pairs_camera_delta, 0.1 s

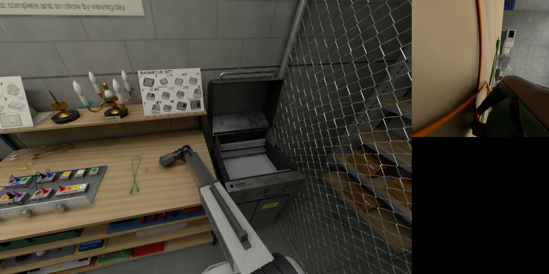R -324 187 1089, -66 13 74, -63 45 -64, 0, tips 13 38 121, 16 60 122, 7 33 74, -8 30 67, -17 31 59. Base. Camera 825, 0 -79 -61

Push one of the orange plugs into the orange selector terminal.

position x=+0 y=+0 z=+1 rotation rx=+0.0 ry=+0.1 rz=-0.1 thumb thumb_x=+3 thumb_y=+16 thumb_z=-7 index index_x=+3 index_y=-17 index_z=-5 middle middle_x=+0 middle_y=-1 middle_z=-3 ring ring_x=+0 ring_y=+0 ring_z=-3 little little_x=+1 little_y=+0 little_z=-1
